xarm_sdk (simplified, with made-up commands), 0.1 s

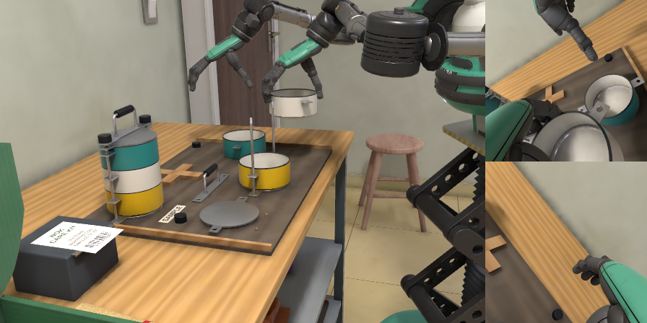R 618 -237 1002, 0 1 -100, 100 -7 0, 96, tips 15 -26 114, 21 120 115, 4 121 116, -13 121 113, -29 118 92. L 452 -119 996, 0 0 -100, -99 14 0, 96, tips 16 15 121, 21 -110 122, 4 -108 125, -13 -104 121, -28 -106 100. Base. Camera 649 1037 1241, -6 -94 -33, -100 8 -5
right.set_servo_cartesian([618.2, -237.4, 1002.2, -179.9, -0.3, 85.8])
right.set_gripper_position(850)
right.move_thumb(15.0, -26.5, 114.5)
right.move_index(21.2, 120.4, 115.0)
right.move_middle(3.6, 121.1, 116.0)
right.move_ring(-12.8, 121.4, 112.7)
right.move_little(-28.6, 117.6, 91.9)
left.set_servo_cartesian([452.2, -119.3, 996.4, 179.8, -0.2, -98.3])
left.set_gripper_position(850)
left.move_thumb(16.1, 15.1, 121.3)
left.move_index(21.4, -109.6, 121.9)
left.move_middle(3.7, -108.4, 124.9)
left.move_ring(-12.8, -104.4, 121.1)
left.move_little(-28.4, -106.5, 100.4)
base.move(0.0, 0.0, 0.0)

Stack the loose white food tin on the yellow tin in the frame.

right.set_servo_cartesian([618.1, -237.3, 1002.0, -179.9, -0.3, 85.8])
right.move_thumb(14.9, -26.7, 114.4)
right.move_index(21.1, 120.5, 115.4)
right.move_middle(3.6, 121.9, 115.8)
right.move_ring(-12.7, 121.6, 112.6)
right.move_little(-28.9, 117.5, 91.7)
left.set_servo_cartesian([465.4, -100.7, 1040.0, 179.8, -0.2, -104.3])
left.set_gripper_position(832)
left.move_thumb(12.1, 5.0, 123.3)
left.move_index(20.9, -100.2, 124.9)
left.move_middle(3.8, -100.1, 126.0)
left.move_ring(-12.3, -100.2, 122.2)
left.move_little(-28.3, -106.5, 100.3)
